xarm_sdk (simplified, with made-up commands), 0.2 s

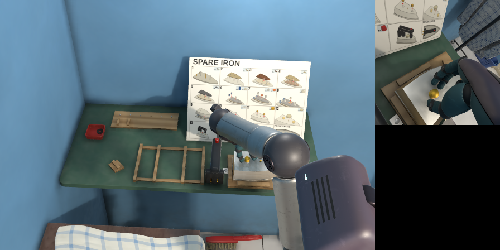R 453 -210 922, 0 0 -100, -33 -94 0, 26, tips 15 26 124, 24 67 125, 7 67 125, -10 40 66, -21 39 60. Base. Camera -202 623 2014, 56 -48 -67, -66 -75 0
arm.set_servo_cartesian([452.9, -209.8, 921.9, -179.7, -0.2, -19.2])
arm.set_gripper_position(231)
arm.move_thumb(15.0, 26.1, 124.5)
arm.move_index(23.8, 67.3, 125.4)
arm.move_middle(6.7, 67.1, 125.0)
arm.move_ring(-9.9, 40.4, 66.1)
arm.move_little(-21.5, 39.2, 59.8)
base.move(0.0, 0.0, 0.0)

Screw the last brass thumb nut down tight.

arm.set_servo_cartesian([452.5, -208.4, 922.6, -180.2, -0.1, 16.8])
arm.set_gripper_position(234)
arm.move_thumb(15.1, 25.8, 124.5)
arm.move_index(23.8, 67.2, 125.4)
arm.move_ring(-10.0, 40.3, 65.4)
arm.move_little(-21.4, 39.5, 59.2)
base.move(0.1, 0.1, 0.0)
